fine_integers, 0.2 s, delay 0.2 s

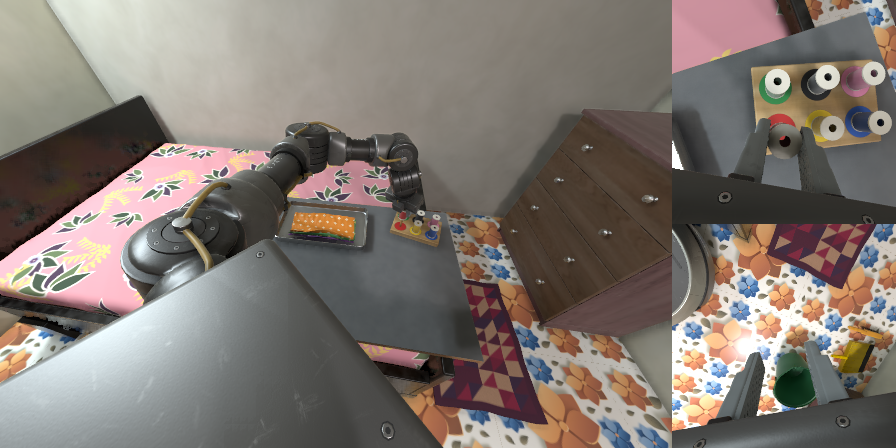R 452 -324 898, 12 -3 -99, 97 -20 12, 40. L 661 354 843, 42 7 -91, 16 -99 0, 27. Base. Head 50 47. Camera 102 61 1397, 44 53 -73, 77 -64 0
45221,-32372,89753,23606,19205,1193,3966,66094,35369,84291,-30259,-2404,-6689,2670,0,0,0,8796,8176

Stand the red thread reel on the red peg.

45184,-32330,89800,23604,19204,1196,3966,66448,35151,83979,-30269,-2323,-6687,2384,3,1,0,8790,8176
